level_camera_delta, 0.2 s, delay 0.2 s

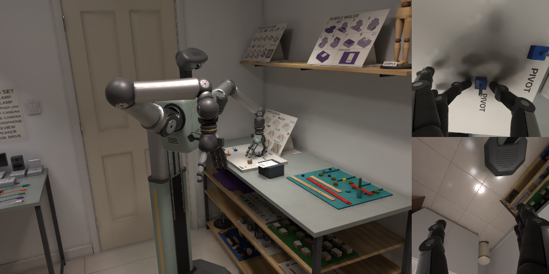R -6 450 1141, 0 100 -1, 52 1 85, 126, tips 0 -75 145, 23 74 147, 0 74 147, -23 74 147. L 331 762 2200, -2 100 0, 93 2 36, 32, tips 0 26 145, 23 -87 141, 0 -24 146, -23 -87 141. Base. Camera 800, -1 27 96, 100 5 0

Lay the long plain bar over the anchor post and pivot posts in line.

R500500500 L500490501500500500506t500503500i500485490m500497500r500486489 B500500500
